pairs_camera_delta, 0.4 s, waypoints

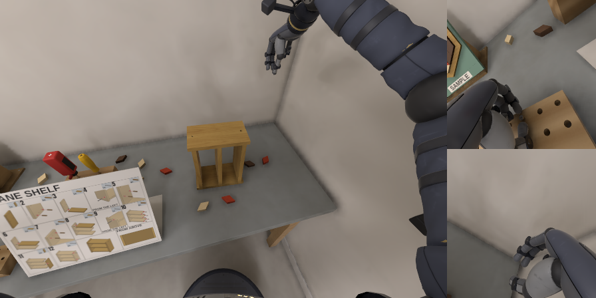R 168 -275 542, 0 68 73, -18 -72 67, 21, tips 16 29 124, 24 65 125, 6 65 125, -10 40 66, -22 39 59. L -800 354 543, 0 68 73, 34 69 -64, 6, tips 17 -31 106, 18 -62 108, 6 -44 74, -10 -40 66, -22 -39 59. Base. Head 0 47. Camera 671, 0 -68 -73

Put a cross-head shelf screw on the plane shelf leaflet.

R: position x=+0 y=+0 z=+0 grip=-1 thumb thumb_x=+1 thumb_y=+0 thumb_z=+0 index index_x=+0 index_y=+0 index_z=+0 middle middle_x=+0 middle_y=+0 middle_z=+0 ring ring_x=+0 ring_y=+0 ring_z=+0 little little_x=+0 little_y=+1 little_z=-1 | L: position x=+0 y=+0 z=+0 rotation rx=+0.0 ry=-0.3 rz=+0.3 grip=-6 thumb thumb_x=+0 thumb_y=-5 thumb_z=+0 index index_x=+0 index_y=+5 index_z=+0 middle middle_x=+0 middle_y=+0 middle_z=+0 ring ring_x=+0 ring_y=+0 ring_z=+0 little little_x=+0 little_y=+0 little_z=+0 | base forward=+0 left=+0 turn_left=+0.0
